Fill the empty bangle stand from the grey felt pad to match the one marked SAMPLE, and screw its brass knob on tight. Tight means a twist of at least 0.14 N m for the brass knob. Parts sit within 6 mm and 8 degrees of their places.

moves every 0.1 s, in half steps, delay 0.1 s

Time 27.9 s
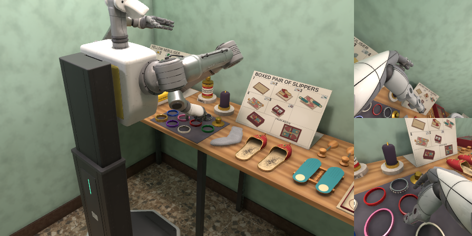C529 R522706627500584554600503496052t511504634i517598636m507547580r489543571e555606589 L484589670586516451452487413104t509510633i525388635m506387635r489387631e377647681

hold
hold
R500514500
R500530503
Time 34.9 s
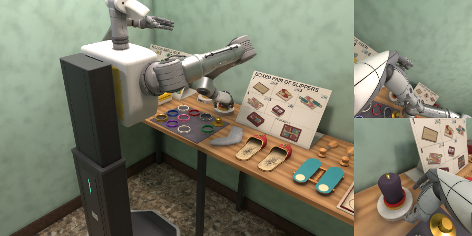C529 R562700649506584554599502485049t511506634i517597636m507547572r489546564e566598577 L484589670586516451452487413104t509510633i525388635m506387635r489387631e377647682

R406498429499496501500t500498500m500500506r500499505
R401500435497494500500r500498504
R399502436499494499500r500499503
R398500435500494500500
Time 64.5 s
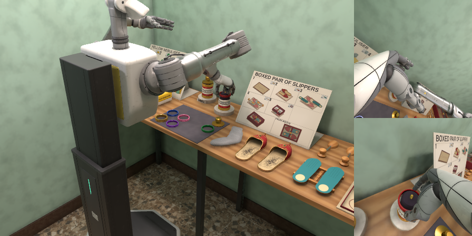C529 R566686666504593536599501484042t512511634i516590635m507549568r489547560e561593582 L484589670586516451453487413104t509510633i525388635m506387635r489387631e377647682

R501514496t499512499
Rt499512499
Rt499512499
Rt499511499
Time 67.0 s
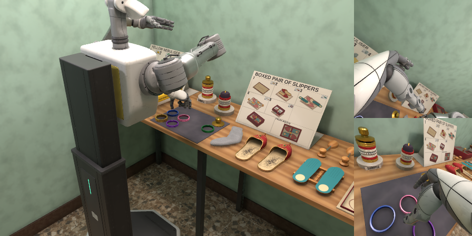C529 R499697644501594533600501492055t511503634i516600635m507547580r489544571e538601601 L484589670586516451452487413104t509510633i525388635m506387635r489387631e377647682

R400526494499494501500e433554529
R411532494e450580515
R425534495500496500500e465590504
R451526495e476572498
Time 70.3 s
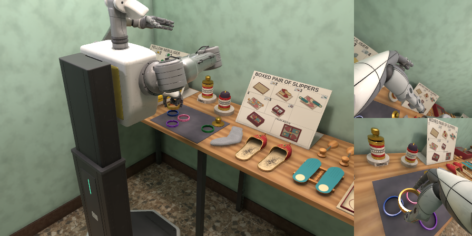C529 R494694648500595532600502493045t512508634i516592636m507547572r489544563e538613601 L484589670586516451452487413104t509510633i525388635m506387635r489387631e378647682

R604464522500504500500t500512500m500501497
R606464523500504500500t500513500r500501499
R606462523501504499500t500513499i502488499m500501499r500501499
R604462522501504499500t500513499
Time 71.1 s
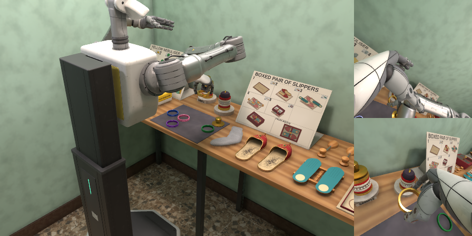C529 R537680659502595531599502488045t512508634i517592635m507548568r489546560e559598585 L484589670586516451453487413104t509510633i525388635m506387635r489387631e377647682

R609484523503504500500t500513500
R600492520t500513500
R586496517501502499500t500512499
R559498509501502499500t500512499
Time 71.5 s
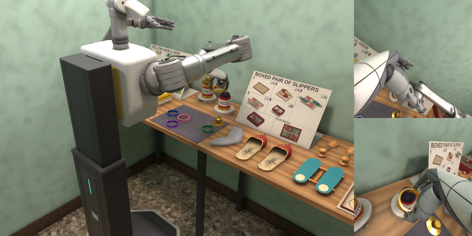C529 R559677665502595531599502485045t512509634i516592636m507548568r489546560e565597579 L484589670586516451453487413104t509510633i525388635m506387635r489387631e377647682

R525500503t500512499
Rt500512499
Rt500512499
R499498496t500512500
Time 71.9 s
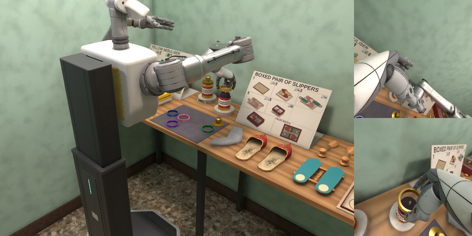C529 R567677667503595531599502485045t512509634i516592636m507548568r489546560e565598578 L484589670586516451453487413104t509510633i525388635m506387635r489387631e377647682

Rt500512500
R501500496t500512500
R500510497t500513499
R499522496t500513499
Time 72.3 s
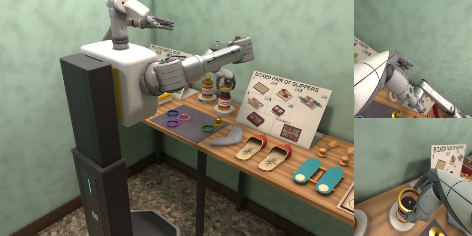C529 R567677667503595532599502485046t512508634i516592636m507548568r489546560e566598578 L484589670586516451453487413104t509510633i525388635m506387635r489387631e377647682

R499530496t500513499
R500532497t500512500
R499532499t500512500
R499528496t500512500
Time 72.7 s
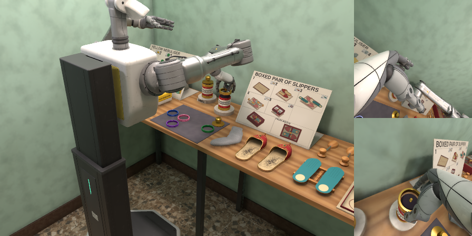C529 R567683667503595532599502484045t512509634i516592636m507548568r489546560e565601579 L484589670586516451453487413104t509510633i525388635m506387635r489387631e377647682

R499514496t500512499
Rt500512499
R500498497t500512499
Rt500512500
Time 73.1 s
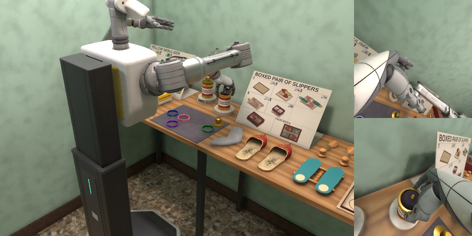C529 R567687667503595532599502485045t512508634i516592636m507548568r489546560e565604579 L484589670586516451453487413104t509510633i525388635m506387635r489387631e377647682

Rt500509500i501491500
R499498496t500503500i500497500
R499498493t500500499i500501500
R499498490t500499500
R499496484i500501500
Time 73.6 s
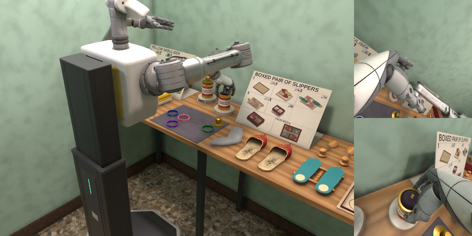C529 R567687666503595532599502485047t512507633i516593636m507548568r489546560e565604579 L484589670586516451452487413104t509510633i525388635m506387635r489387631e377647682

R496494473t500499500i500501500
R492494460t500497500i500503500
R487496446t499494500i500507500m500499505r500498504
R486494436t499491500i500510500m500498508r500499506
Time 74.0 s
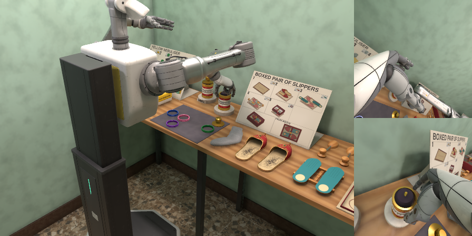C529 R566686660503595532599502485050t511505633i516595636m507548568r489546560e567602576 L484589670586516451452487413104t509510633i525388635m506387635r489387631e377647682

R486494436t498489500i500511500m500499509r500499506
R487494443t498489500i500511499m500500507r500499506
R491496464i500507499r500499505
Rm500500503r500499504
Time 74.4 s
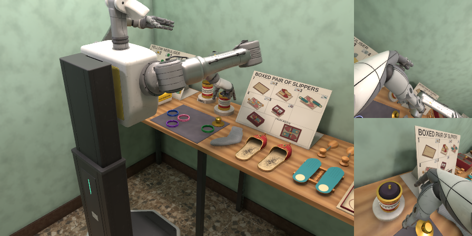C529 R563685649503595532599502485071t509491633i516610635m507547578r489544568e572599569 L484589670586516451452487413104t509510633i525388635m506387635r489387631e377647682

hold
Ri500501500
Rt500499500
R501498496i502500500m500500504
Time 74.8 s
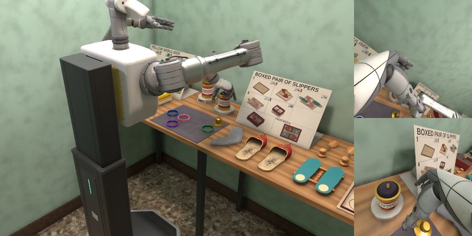C529 R563685648503595532599502485073t509491633i516612634m507547580r489543571e572599568 L484589670586516451452487413104t509510633i525388635m506387635r489387631e377647682

Ri505501500m499505523
Ri507502500m498528546
Ri507503499m499554548
Rm501558530
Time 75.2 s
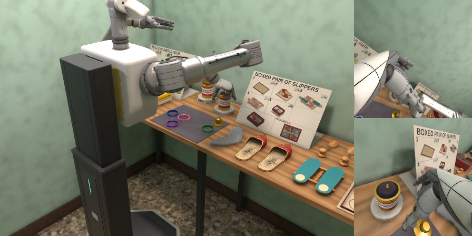C529 R563685648503595532599502485079t509490633i522611635m505560616r489543571e572599568 L484589670586516451452487413104t509510633i525388635m506387635r489387631e377647682

Rm502537509
Ri501501500m502518501
hold
Rm500504500
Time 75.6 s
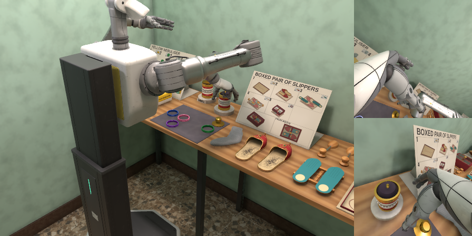C529 R563685648503595532599502485104t509490633i525613635m507610635r489543571e572599568 L484589670586516451452487413104t509510633i525388635m506387635r489387631e377647682

R497502494497494500500t501505501i500493501m500494500
R493508487494484497500t501509501i500490501m500490500
R490514479492474497500t502511500i500488500m500488500
R489518474489468497500t502510500i500489500m500489500
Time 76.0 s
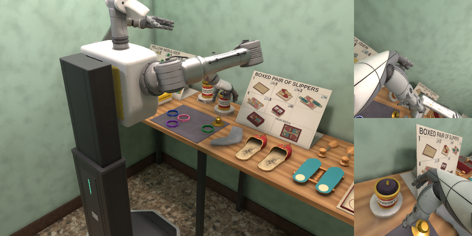C529 R562686647502595530599501489095t509495634i525606636m507607635r489543571e573599568 L484589670586516451452487413104t509510633i525388635m506387635r489387631e377647682

R489520472487466496500t502509500i500490500m500490500
R488520473487466496500t502510500i500490500m500489500
R486520474489466497500t502511500i500489500m500489500
R488518473489466497500t502511500i500489500m500489500
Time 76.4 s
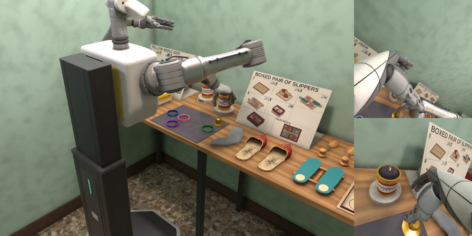C529 R559691641499598521599498516066t512509634i525591636m507591636r489543571e574598565 L484589670586516451452487413104t509510633i525388635m506387635r489387631e377647682

R488516470486466497500t502510500i500489500m500489500
R488512473487468496500t502510500i500495500m500495500
R486510474489470497500t500502500i500495500m500495500
R488510473490472498500t500502500
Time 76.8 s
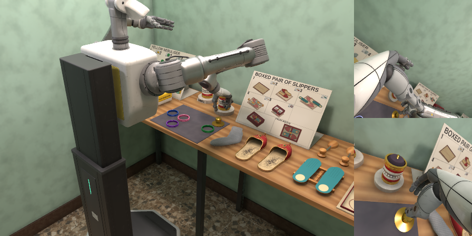C529 R557695636498599513593497537044t514520634i525580636m507580636r489543571e576596562 L484589670586516451452487413104t509510633i525388635m506387635r489387631e377647682

R488510473490472498500
R486508474489470497500t500506499i500496499m500497499r500500499
R488506476490472496500t500502500i500500499m500500499r500500501
R489504477492476497500i500501500m500501500
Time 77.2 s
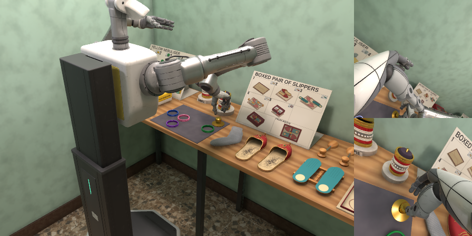C529 R554697631499600504582499558036t514524634i525576635m507577635r489544571e577594559 L484589670586516451452487413104t509510633i525388635m506387635r489387631e377647682

R492504483493484498500r500500501
R496500490497492500500
hold
hold
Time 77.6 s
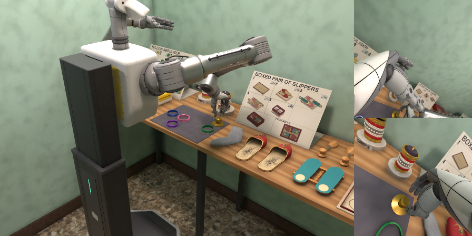C529 R553698628500600500575500566038t514523634i525578636m507578635r489543572e577593558 L484589670586516451452487413104t509510633i525388635m506387635r489387631e377647682

hold
R500514500
R500530503
R499540501
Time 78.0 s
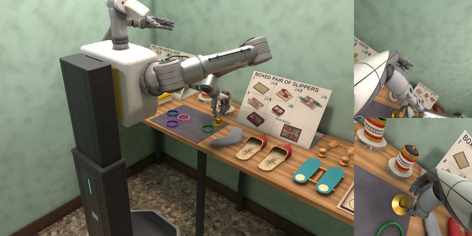C529 R553700628500600500576500566038t514523634i525578636m507578635r489543572e577594558 L484589670586516451452487413104t509510633i525388635m506387635r489387631e377647682

R500540500
R500532497
R499524496
hold
